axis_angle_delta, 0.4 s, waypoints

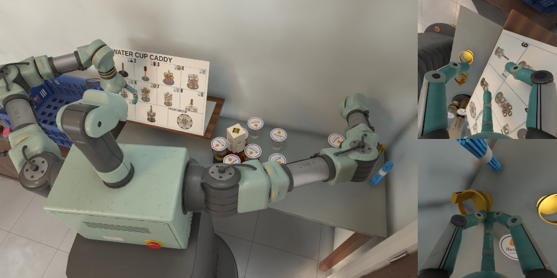R 438 -717 900, -3 -42 -91, 8 90 -42, 0, tips 0 -8 147, 4 4 144, -3 4 145. L 485 228 1040, 0 0 -100, 73 68 0, 73, tips 0 45 147, 38 -22 146, -39 -22 147. Base. Camera -233 -266 1859, 56 13 -82, 12 -99 -7

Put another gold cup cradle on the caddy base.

right position: 1.7 8.9 5.0; rotation: 0.06 0.02 1.00 30.8; gripper: 0.1; thumb: 0.0 1.5 -0.9; index: -0.7 -1.0 -0.7; middle: 0.9 -1.4 -1.0
left position: 0.0 0.1 -0.1; rotation: -0.95 0.26 0.14 0.1; gripper: 7.4; thumb: 0.0 0.0 0.0; index: 0.0 0.0 0.0; middle: 0.0 0.0 0.0
base: 0.0 0.0 0.0
